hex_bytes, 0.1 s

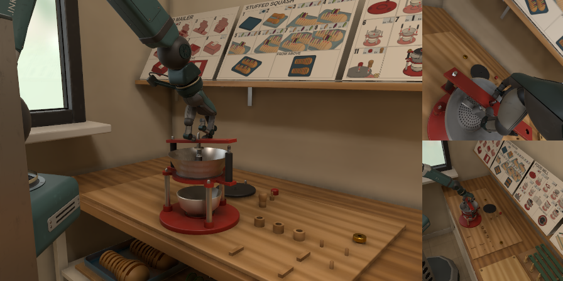R -30 169 887, -8 99 -9, 69 12 72, 13, tips 17 27 107, 18 66 108, 6 45 63. Base. Camera 382, 0 18 98, 100 0 0

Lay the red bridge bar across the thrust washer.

80880681C80D805800FFF800800800800800800800800800800800800
